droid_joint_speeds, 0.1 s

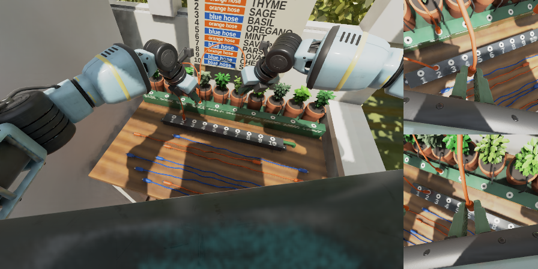R joints 100 46 -97 95 76 -57 46, 581 -223 220, 44 19 -88, 16 -98 -14, 13. L joints 88 8 -79 62 84 -66 -3, 585 -45 201, 16 -43 -89, -82 -56 13, 13. Torso joints 505. Base. Camera 103 -9 622, 59 -7 -80, -12 -99 0

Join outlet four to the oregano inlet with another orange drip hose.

[-0.47, -0.19, -0.18, -0.38, -1.29, 0.82, 0.55, 1.00, -0.55, -0.05, -0.14, -0.03, -0.60, 1.15, 0.04, 1.00, 0.002, 0.000, 0.000, 0.00]
